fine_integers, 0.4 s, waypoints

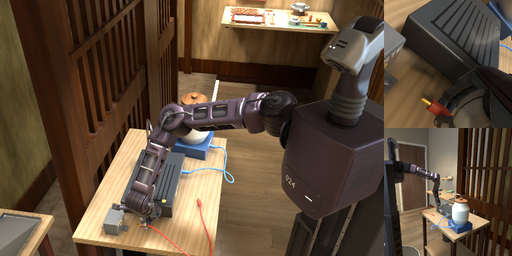R 385 -363 39, 9 14 -99, -65 -74 -16, 8, tips 13 29 104, 20 50 105, 6 49 105, -9 36 47, -18 35 42. Base. Camera 618 392 980, -38 -73 -57, -89 45 2
38488,-36326,3886,-27931,10421,-493,835,1278,2885,10421,1977,5024,10507,581,4936,10479,-891,3609,4663,-1842,3492,4239,0,0,0

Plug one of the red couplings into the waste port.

38450,-36387,3458,-28104,10204,-360,0,1478,4285,9921,1877,4324,10207,481,4236,10179,-909,3629,4634,-1781,3417,4300,3,-2,-1
